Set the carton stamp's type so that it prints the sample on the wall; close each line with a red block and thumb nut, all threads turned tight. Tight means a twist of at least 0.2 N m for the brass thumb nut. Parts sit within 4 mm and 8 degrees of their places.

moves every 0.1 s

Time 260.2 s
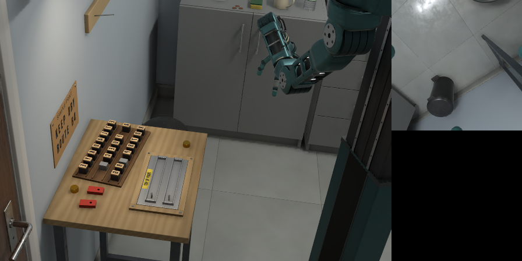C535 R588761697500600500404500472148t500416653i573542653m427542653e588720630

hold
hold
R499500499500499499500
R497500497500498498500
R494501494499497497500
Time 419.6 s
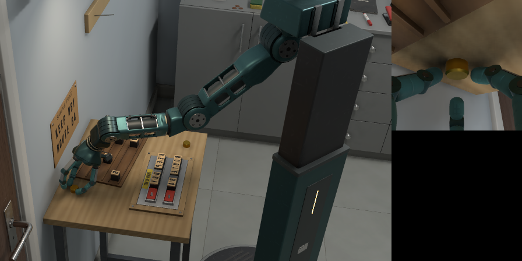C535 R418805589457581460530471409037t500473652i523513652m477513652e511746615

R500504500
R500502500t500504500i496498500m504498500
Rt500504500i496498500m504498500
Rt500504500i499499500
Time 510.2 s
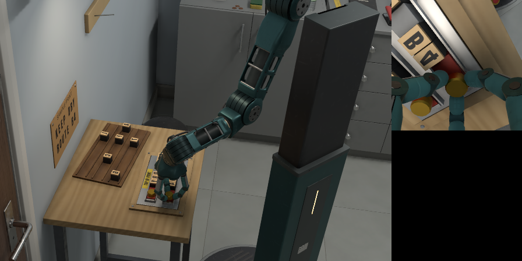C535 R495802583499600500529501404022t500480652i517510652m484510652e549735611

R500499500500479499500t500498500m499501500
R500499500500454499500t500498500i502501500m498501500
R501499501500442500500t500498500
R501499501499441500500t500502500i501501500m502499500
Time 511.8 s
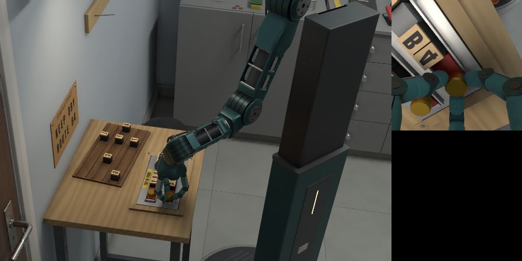C535 R495802582499600500529501404022t500480651i517510651m484509652e549735611

R500499501500478499500t500499500m499501500
R500499501500454499500t500499500i501501500m499501500
R501499501500443500500t500499500
R501499500499441500500t500500501i502501501m501499501
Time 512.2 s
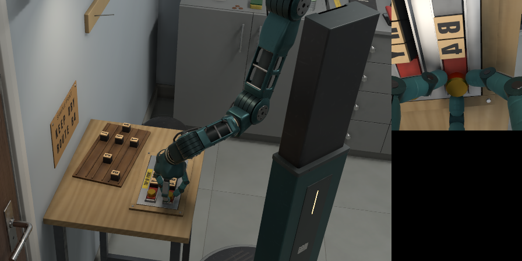C535 R495802583500600500580500440026t500478651i518511652m482511652e555738616

R500501500499440500500t500502501m499500500
R500502500500444501500
R500501500499465501500t500501500i498499500m503499499
R500500500499486501500t500503498i494496497m507496497
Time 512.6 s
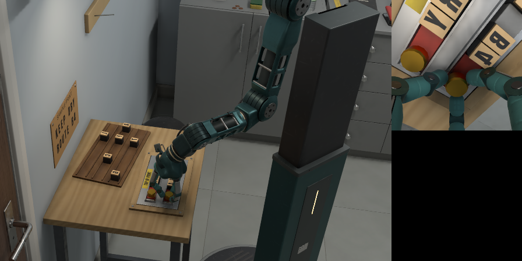C535 R495802583500600500600500500025t500479653i518510652m482510652e563741625

Rt500506497i490494496m511494496
Ri492496496
R500501500500504500500t500504498i495497498m507496497
R500501501500524499500t500504498m507496497
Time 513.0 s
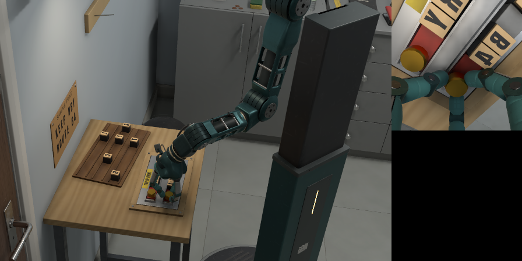C535 R495802583500600500600500495022t500480652i517510651m484509652e563741625

R500501501499546499500m506496497
R499501501500558500500
R499500500501559500500t500505498i495496497m507495496
R500500500501559500500t500505498i494496497m509494496
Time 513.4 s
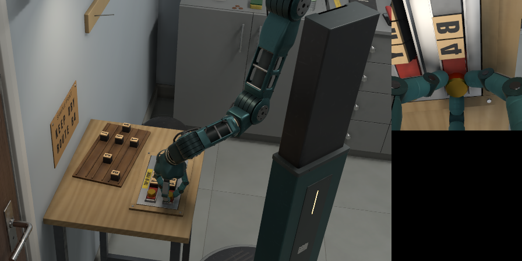C535 R495802583500600500573500432022t500480651i517510651m484509652e555738617

R500500501500556500500i495496498m507495497
R500499501500536500500t500502499i498499499m502499499
R500499501501510499500t500499500i501500500m499500500
R500499501501478499500m498501500
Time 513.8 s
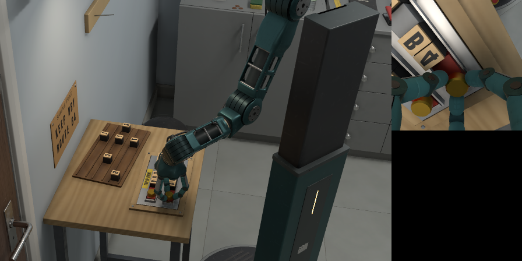C535 R495802583500600500533500406024t500479651i518510652m483510652e548735611

R500499500500454500500t500498500i501501500m498501500
R501499501499443500500
R501499501499440500500t500501501i501501500m499500500
R500500500499440500500t500503501i501501501
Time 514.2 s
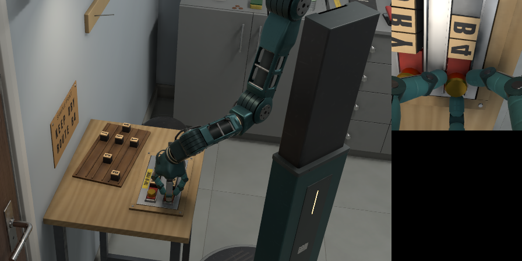C535 R495802583501600500591499459027t500478652i519511652m481511652e558739619

R499501500500445501500
R499501500499465501500t500500499i499499500m502499500
R500501500499490501500t500503498i494496497m506496497
R500501500500521500500t500506497i491495496m510494496
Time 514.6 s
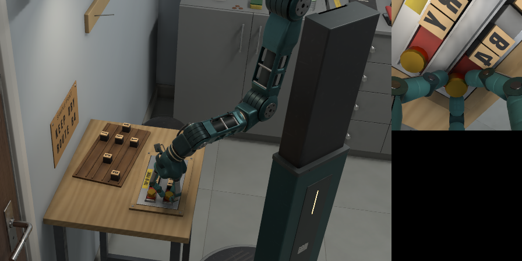C535 R495802583500600500600500495023t500480652i517510651m483510652e563741625

R500501500500546500500i491495496m510494495
R499500500500558501500t500504499i496498499m505497498
R499500500500559501500t500504498i496497498m506496497
R499500500500560500500t500505498i494497498m507496497
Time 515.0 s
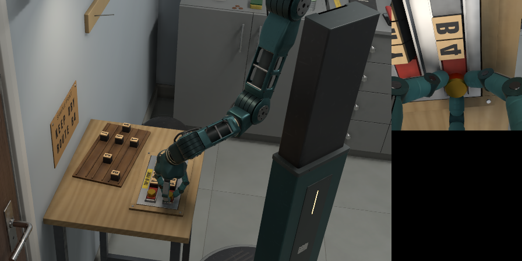C535 R495802583499600499566500425022t500480652i517510651m483510651e556739617

R499500500500556500500t500504498i495497497m506496497
R500499501501536499500t500502499i497498499m501499500
R503499502501510498500t500501499i496498498m496502501
R503498501500479499500t500498501i497498499m495503502
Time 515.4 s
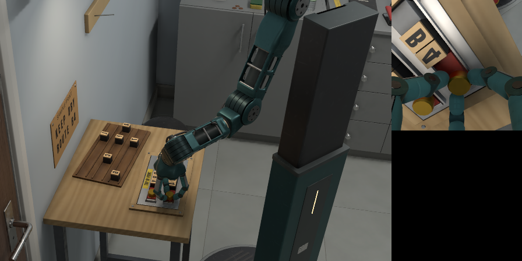C535 R495802583500600500534500406024t500480651i520511652m484509651e548735611

R502498500500455500500t500497501i499499499m496502501
R501499501500443500500
R500500501500440500500t500501500i501500500m501500501
R499501500499440500500i498499500m501499500
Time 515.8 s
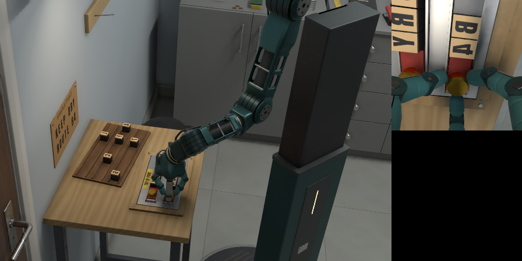C535 R495802583501600500587500450027t500478652i519511652m481511652e558739619

R499502500499445500500t500505499i494497498m505497498
R500501500500466501500t500507497i490494496m509495495
R500501501500491501500i490494495m510494495
R500501500499521500500t500507497i490494495m510494495
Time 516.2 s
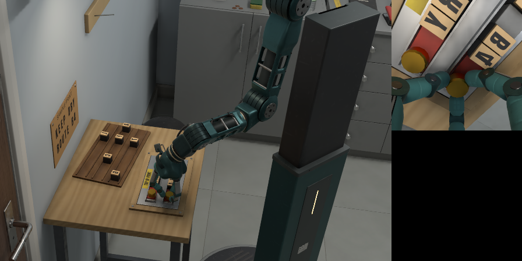C535 R495802583500600501600500495022t500482651i517510651m483510651e563741625

R500501500499545500500m510494496
R500500500500557500500t500505498i493496497m508495497
R499500500500560500500t500506498i492495497
R499500500501561500500t500507497m509494496
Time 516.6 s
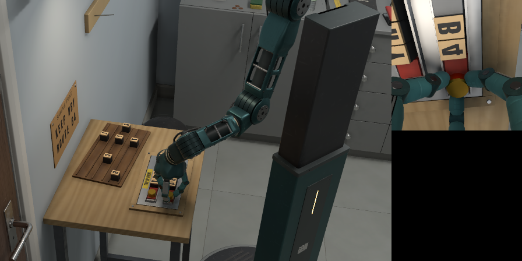C535 R495803583500600499565500424021t500482651i517510651m483510652e555739617

R500500500501556500500t500505498i494496498m507496497
R501499500501536499500t500502499i496498498m502499499
R501499500500510499500t500498500i498499498m498501500
R501499500500479500500t500498500m498501500
